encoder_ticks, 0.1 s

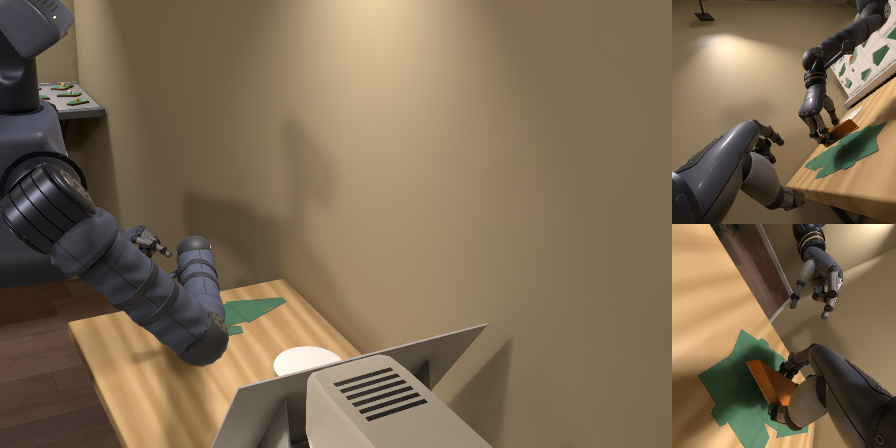R joints 40 6 -79 92 33 -52 -25, 406 176 49, 40 5 -91, -15 99 -1, 37, tips 15 17 124, 24 67 125, 6 72 125, -10 41 58, -22 41 52. L joints -25 78 -44 100 -131 -62 170, 335 330 86, 70 -41 -58, -41 43 -80, 49, tips 15 -3 124, 15 -91 126, 6 -43 74, -9 -40 66, -21 -39 60. Torso joints 836. Camera 0 -1330 926, 40 83 -39, 91 -41 6
2507,2114,1145,3096,2418,1457,1765,37,15,17,124,24,67,125,6,72,125,-10,41,58,-22,41,52,1765,2935,1546,3186,559,1342,3981,49,15,-3,124,15,-91,126,6,-43,74,-9,-40,66,-21,-39,60,836

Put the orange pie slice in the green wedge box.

2510,2107,1138,3086,2434,1469,1748,22,16,23,123,23,63,124,6,69,124,-10,42,58,-21,41,53,1765,2935,1546,3186,559,1342,3980,49,15,-3,124,15,-91,126,6,-43,75,-9,-40,65,-21,-39,60,836
